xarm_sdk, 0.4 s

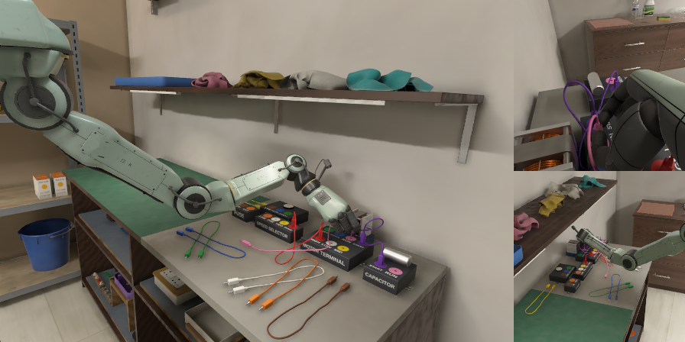R 784 -358 71, 52 -31 -79, -48 -87 3, 0, tips 21 42 129, 25 68 131, 8 54 76, -13 52 67. Base. Camera -25 -810 468, 65 72 -25, 75 -66 3
arm.set_servo_cartesian([784.3, -358.4, 71.1, 178.0, -37.4, -27.8])
arm.set_gripper_position(0)
arm.move_thumb(21.2, 42.4, 128.8)
arm.move_index(24.7, 68.2, 131.2)
arm.move_middle(8.4, 53.8, 75.8)
arm.move_ring(-13.4, 52.1, 67.5)
base.move(0.0, 0.0, 0.0)

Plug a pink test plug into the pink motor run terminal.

arm.set_servo_cartesian([784.4, -358.8, 63.4, 177.9, -37.5, -27.8])
arm.set_gripper_position(3)
arm.move_thumb(23.3, 50.5, 125.6)
arm.move_index(25.9, 60.8, 127.4)
arm.move_middle(8.4, 53.1, 76.4)
arm.move_ring(-13.3, 51.5, 67.5)
